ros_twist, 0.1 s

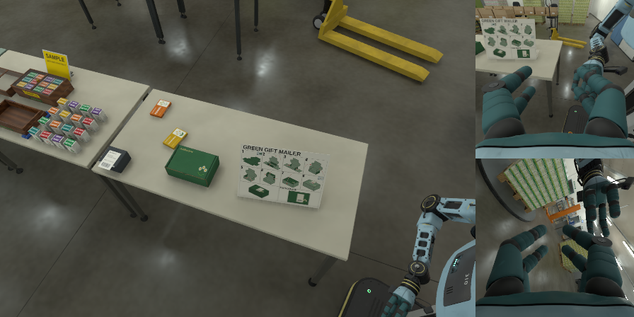R 197 188 985, 16 99 -7, 38 0 93, 22, tips 19 -19 131, 19 19 131, -19 19 131, -19 -19 131. L 251 262 1078, 37 -90 -24, -92 -38 0, 65, tips 18 40 131, 19 -41 131, -19 -41 131, -19 41 131. Base. Camera 544 541 2190, 34 -44 -83, -83 -55 -4

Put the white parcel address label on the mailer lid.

right_twist: {linear: {x: -0.004, y: -0.003, z: 0.001}, angular: {x: 0.00, y: 0.00, z: 0.00}}
right_gripper: {position: 0.022}
right_thumb: {thumb_x: 0.000, thumb_y: 0.000, thumb_z: 0.000}
right_index: {index_x: 0.000, index_y: 0.000, index_z: 0.000}
right_middle: {middle_x: 0.000, middle_y: 0.000, middle_z: 0.000}
right_ring: {ring_x: 0.000, ring_y: 0.000, ring_z: 0.000}
left_twist: {linear: {x: -0.004, y: -0.003, z: 0.002}, angular: {x: 0.00, y: 0.00, z: 0.00}}
left_gripper: {position: 0.065}
left_thumb: {thumb_x: 0.000, thumb_y: 0.000, thumb_z: 0.000}
left_index: {index_x: 0.000, index_y: 0.000, index_z: 0.000}
left_middle: {middle_x: 0.000, middle_y: 0.000, middle_z: 0.000}
left_ring: {ring_x: 0.000, ring_y: 0.000, ring_z: 0.000}
cmd_vel: {linear: {x: 0.025, y: 0.201}, angular: {z: -0.14}}
